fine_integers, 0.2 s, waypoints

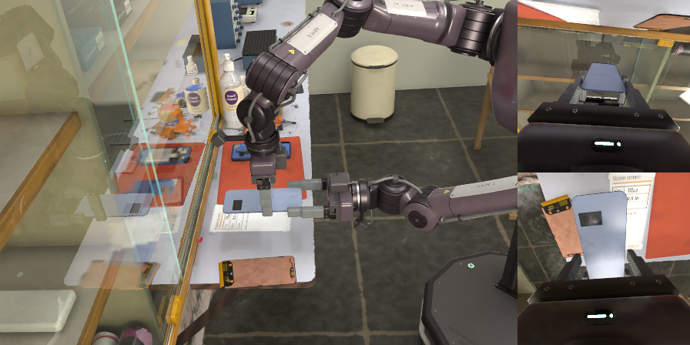R 606 -341 869, 0 1 -100, -69 -72 0, 86. L 568 -306 858, 72 -70 0, 70 72 0, 77. Camera 1150 344 1555, -50 -65 -58, -75 66 -9
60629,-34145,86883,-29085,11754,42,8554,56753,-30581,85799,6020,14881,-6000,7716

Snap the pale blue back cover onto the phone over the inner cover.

60654,-34101,86892,-29044,11877,18,7199,56728,-30537,85753,5984,14933,-6034,7131
